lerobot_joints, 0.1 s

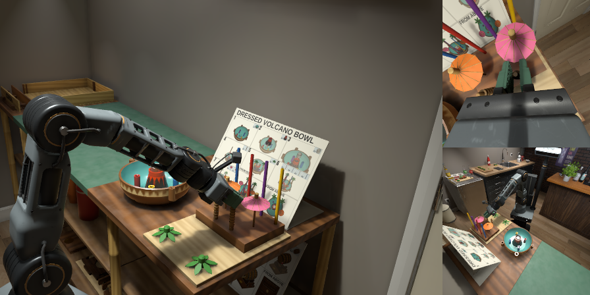R joints 22 6 119 -67 17 -101, 506 -237 140, 57 -52 -63, -68 -74 0, 14. Torso joints 406. Base. Camera -345 -635 668, 82 43 -37, 49 -87 6
{"j1.pos": 22.4, "j2.pos": 5.5, "j3.pos": 118.6, "j4.pos": -66.8, "j5.pos": 16.8, "j6.pos": -100.9, "grip.pos": 15, "t1.pos": 405.9, "forward.pos": 0.0, "left.pos": 0.0, "turn_left.pos": 0.0}

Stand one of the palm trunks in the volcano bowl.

{"j1.pos": 22.4, "j2.pos": 5.3, "j3.pos": 118.5, "j4.pos": -65.8, "j5.pos": 16.9, "j6.pos": -101.9, "grip.pos": 9, "t1.pos": 405.9, "forward.pos": 0.2, "left.pos": 0.0, "turn_left.pos": 0.0}
